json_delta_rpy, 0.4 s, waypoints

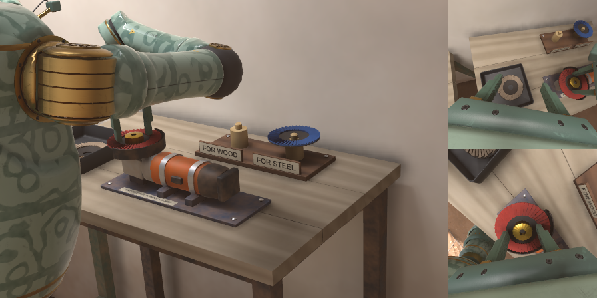R 445 35 120, 0 0 -100, 89 -46 0, 56. L 487 238 209, 54 -29 -79, -48 -88 0, 80. Base. Camera -576 -980 645, 74 56 -38, 58 -81 -7

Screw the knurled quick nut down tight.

{"right": {"position": {"x": 3.5, "y": -18.6, "z": 38.5}, "rotation": {"roll": 2.6, "pitch": -3.5, "yaw": 4.5}, "grip": 0.81}, "left": {"position": {"x": 0.0, "y": 0.0, "z": 0.1}}, "base": {"forward": -0.1, "left": 0.1, "turn_left": 0.0}}
